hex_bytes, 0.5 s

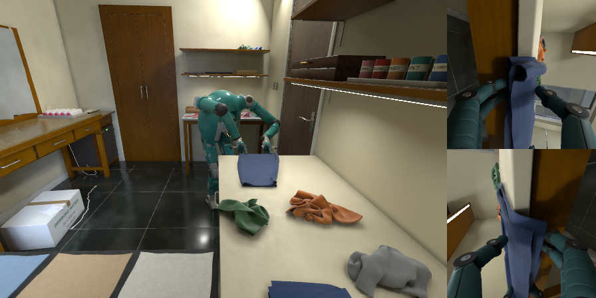R 164 556 1325, 22 25 -94, -7 97 24, 44, tips 0 -31 146, 12 30 147, -12 30 147. L 341 558 1335, 0 22 -98, 0 -98 -22, 44, tips 0 31 146, 12 -30 147, -12 -30 147. Base. Camera 1347, 0 36 93, 100 -1 0

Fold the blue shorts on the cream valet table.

7F57AB79D800800800FAA80091C79380072C7B280071E7B28018487A1800800800F7C8006E87A08008DA7BF8008DA7BF800800800
